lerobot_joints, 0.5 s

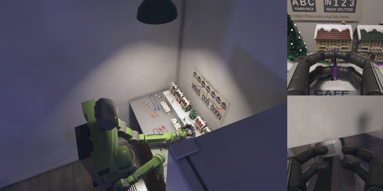R joints -5 -58 72 100 117 151 -137, 308 -177 49, 0 0 -100, -18 -98 0, 25, tips 18 -21 131, 18 20 130, -18 21 130, -18 -21 130. L joints -18 16 5 70 91 22 -12, 754 59 103, 100 0 -3, 0 -100 -1, 0, tips 18 5 132, 18 -5 130, -18 -11 130, -18 11 130. Torso joints 687. Base. Camera 81 -713 1532, 20 67 -71, 93 -35 -7
{"right_j1.pos": -5.1, "right_j2.pos": -57.8, "right_j3.pos": 71.9, "right_j4.pos": 100.0, "right_j5.pos": 117.5, "right_j6.pos": 150.9, "right_j7.pos": -137.1, "right_grip.pos": 20, "right_thumb_x.pos": 18.3, "right_thumb_y.pos": -20.5, "right_thumb_z.pos": 130.8, "right_index_x.pos": 18.4, "right_index_y.pos": 20.3, "right_index_z.pos": 130.0, "right_middle_x.pos": -18.4, "right_middle_y.pos": 20.7, "right_middle_z.pos": 130.4, "right_ring_x.pos": -18.4, "right_ring_y.pos": -20.8, "right_ring_z.pos": 130.1, "left_j1.pos": -18.3, "left_j2.pos": 15.9, "left_j3.pos": 4.8, "left_j4.pos": 69.5, "left_j5.pos": 91.1, "left_j6.pos": 21.5, "left_j7.pos": -12.1, "left_grip.pos": 0, "left_thumb_x.pos": 18.2, "left_thumb_y.pos": 5.2, "left_thumb_z.pos": 131.7, "left_index_x.pos": 18.4, "left_index_y.pos": -4.6, "left_index_z.pos": 130.3, "left_middle_x.pos": -18.4, "left_middle_y.pos": -10.5, "left_middle_z.pos": 129.9, "left_ring_x.pos": -18.4, "left_ring_y.pos": 11.2, "left_ring_z.pos": 129.8, "t1.pos": 687.3, "forward.pos": 0.0, "left.pos": 0.0, "turn_left.pos": 0.0}

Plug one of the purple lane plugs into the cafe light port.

{"right_j1.pos": -5.1, "right_j2.pos": -57.8, "right_j3.pos": 71.9, "right_j4.pos": 100.0, "right_j5.pos": 117.5, "right_j6.pos": 150.9, "right_j7.pos": -137.1, "right_grip.pos": 20, "right_thumb_x.pos": 18.3, "right_thumb_y.pos": -20.5, "right_thumb_z.pos": 130.8, "right_index_x.pos": 18.4, "right_index_y.pos": 20.3, "right_index_z.pos": 130.1, "right_middle_x.pos": -18.4, "right_middle_y.pos": 20.7, "right_middle_z.pos": 130.4, "right_ring_x.pos": -18.4, "right_ring_y.pos": -21.1, "right_ring_z.pos": 129.9, "left_j1.pos": -17.0, "left_j2.pos": 15.0, "left_j3.pos": 5.6, "left_j4.pos": 69.9, "left_j5.pos": 92.7, "left_j6.pos": 20.1, "left_j7.pos": -13.2, "left_grip.pos": 0, "left_thumb_x.pos": 19.0, "left_thumb_y.pos": -15.2, "left_thumb_z.pos": 113.9, "left_index_x.pos": 18.4, "left_index_y.pos": 23.1, "left_index_z.pos": 105.8, "left_middle_x.pos": -18.4, "left_middle_y.pos": 16.8, "left_middle_z.pos": 108.5, "left_ring_x.pos": -18.4, "left_ring_y.pos": -16.4, "left_ring_z.pos": 108.5, "t1.pos": 687.3, "forward.pos": 0.0, "left.pos": 0.0, "turn_left.pos": 0.0}
